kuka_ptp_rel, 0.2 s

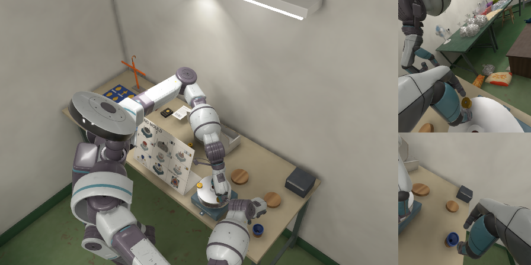R joints 94 55 -89 119 55 -53 38, 638 -116 983, 0 0 -100, 82 57 0, 22, tips 21 29 153, 22 88 155, 9 54 93. L joints 99 51 -104 127 70 -41 6, 495 32 941, 0 0 -100, -26 96 0, 22, tips 21 -28 153, 22 -87 154, 8 -55 93. Torso joints 518. Base. Camera 388 -939 2440, 2 69 -72, 100 -7 -4

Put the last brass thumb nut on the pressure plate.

R: PTP_REL {A1 0.02, A2 -0.08, A3 0.01, A4 0.10, A5 -0.12, A6 -0.15, A7 0.16}
L: PTP_REL {A1 1.18, A2 3.08, A3 0.63, A4 1.62, A5 2.36, A6 -0.64, A7 -1.73}
L: GRIP(25.7)
L: SET_thumb({thumb_x -0.1, thumb_y 2.0, thumb_z 0.0})
L: SET_index({index_x -0.7, index_y -2.8, index_z 0.0})
